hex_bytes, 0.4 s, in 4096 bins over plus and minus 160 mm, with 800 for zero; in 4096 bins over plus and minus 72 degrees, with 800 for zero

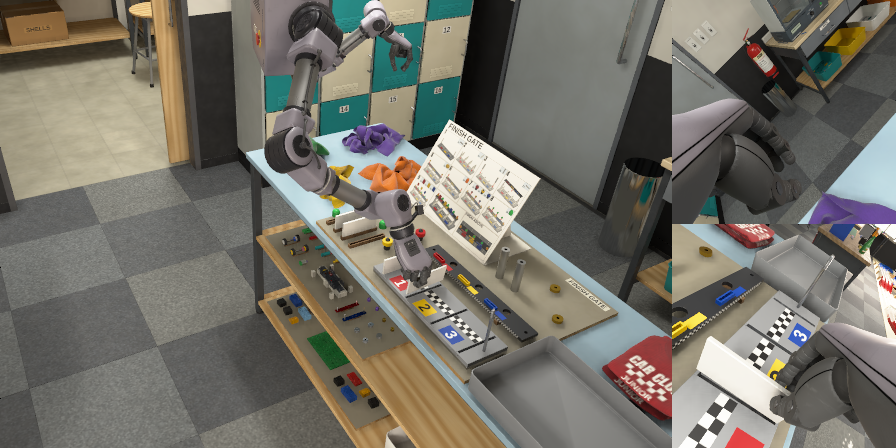R 265 1108 1364, 5 99 15, 54 10 -84, 1, tips 15 39 124, 21 55 125, 5 54 125, -12 42 56, -28 39 51. L 270 879 2303, 0 100 0, -97 0 -24, 17, tips 15 -31 124, 22 -62 126, 5 -63 125, -11 -40 66, -27 -38 59. Base. Camera 1203, 2 57 82, 100 -4 0

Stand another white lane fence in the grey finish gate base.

7F37FB8867E78087EFFFF8008008008017F17F68008008007FE8117FA7FD80C7F4800800800800800800D24800800800800800800800800800800800800800800800800800800
